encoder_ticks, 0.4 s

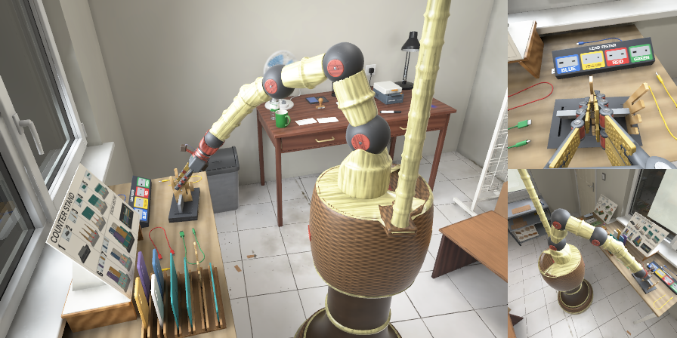R joints 33 24 76 37 -110 -26 -99, 734 -318 24, 65 8 -76, 10 -99 -1, 4. Torso joints 302. Base. Camera 325 1002 871, 5 -86 -51, -100 -3 -6
2424,2322,2912,2464,801,1748,917,4,302,0,0,2048

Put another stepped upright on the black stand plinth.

2423,2330,2912,2459,804,1749,913,0,302,0,0,2048
